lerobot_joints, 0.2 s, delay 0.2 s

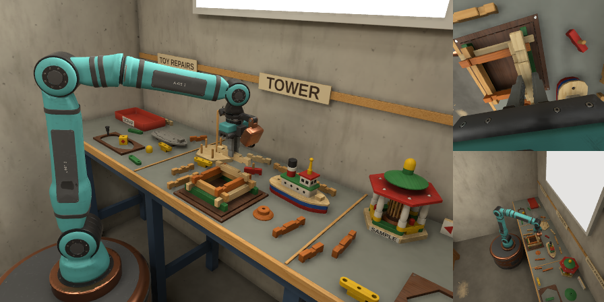R joints 11 -3 104 0 78 56, 617 -103 146, 1 0 -100, 92 39 1, 15. Base. Camera 155 -1129 636, 36 85 -40, 93 -38 4
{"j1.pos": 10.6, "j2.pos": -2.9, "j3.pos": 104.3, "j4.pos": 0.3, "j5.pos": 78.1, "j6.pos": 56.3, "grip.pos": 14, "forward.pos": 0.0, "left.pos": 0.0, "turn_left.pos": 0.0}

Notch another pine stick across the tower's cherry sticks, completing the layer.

{"j1.pos": 18.1, "j2.pos": -10.0, "j3.pos": 112.6, "j4.pos": 0.0, "j5.pos": 77.3, "j6.pos": 48.5, "grip.pos": 0, "forward.pos": 0.0, "left.pos": 0.0, "turn_left.pos": 0.0}
